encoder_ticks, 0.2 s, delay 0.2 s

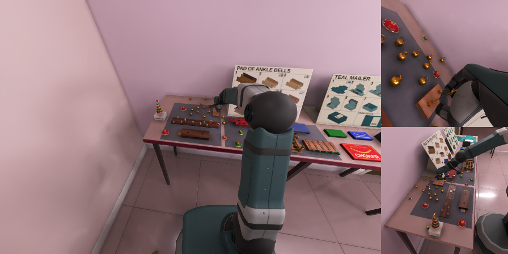R joints 1 27 95 14 -10, 704 -4 49, 13 -11 -99, 99 12 12, 0, tips 18 39 106, 19 52 108, 6 44 69. Torso joints 476. Base. Camera 21 173 579, 70 0 -71, 0 -100 0
2061,2350,3131,2207,1934,0,18,39,106,19,52,108,6,44,69,476,0,0,2048

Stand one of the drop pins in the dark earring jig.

2061,2325,3107,2255,1935,0,18,41,105,19,50,106,6,44,69,476,0,0,2048
